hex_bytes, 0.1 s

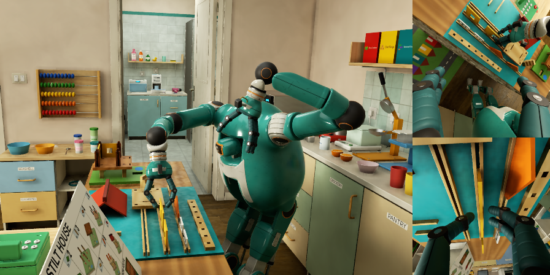R -140 499 1203, 11 94 -32, 98 -4 21, 24, tips 0 -21 146, 12 21 147, -12 20 147. L 103 262 1205, -38 92 3, -65 -29 70, 126, tips 0 75 145, 12 -73 147, -12 -73 147. Base. Camera 578, 1 21 98, 100 -3 0

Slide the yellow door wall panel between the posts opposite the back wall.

8037FC806800800800E398008158008007EF8008007F0800800800800800800800000800800800800800800800800800800800800
